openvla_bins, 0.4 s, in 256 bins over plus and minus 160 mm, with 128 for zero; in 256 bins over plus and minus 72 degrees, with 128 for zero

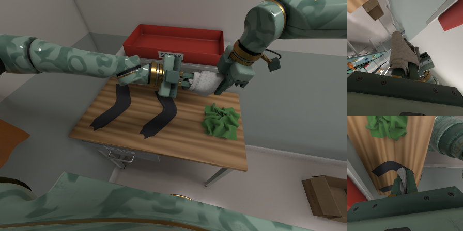R 148 -87 441, -23 51 83, 4 86 -51, 9. L 81 -101 405, 97 10 23, 15 -97 -21, 8. Base. Head 11 54. Camera 1433, 0 -58 -81

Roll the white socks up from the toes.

135 129 130 128 128 128 15 125 128 127 128 128 128 21 128 128 128 128 128
